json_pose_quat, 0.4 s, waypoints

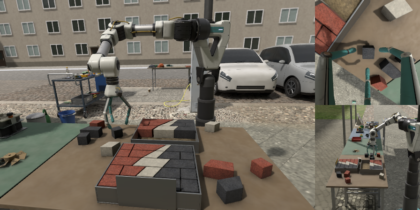R 182 -638 72, 0 0 -100, -19 -98 0, 85, tips 0 -48 199, 42 25 199, -43 25 199. Base. Camera 1026 -657 404, -92 26 -28, 28 96 -2
{"arm": {"position": [0.182, -0.638, 0.072], "rotation": [0.001, -0.995, 0.095, -0.001], "gripper": 0.085, "thumb": [0.000, -0.048, 0.199], "index": [0.042, 0.025, 0.199], "middle": [-0.043, 0.025, 0.199]}, "base": [0.000, 0.000, 0.000]}

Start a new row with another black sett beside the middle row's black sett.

{"arm": {"position": [0.180, -0.644, 0.069], "rotation": [-0.002, -0.995, 0.103, -0.001], "gripper": 0.084, "thumb": [0.000, -0.047, 0.199], "index": [0.041, 0.024, 0.199], "middle": [-0.042, 0.024, 0.199]}}
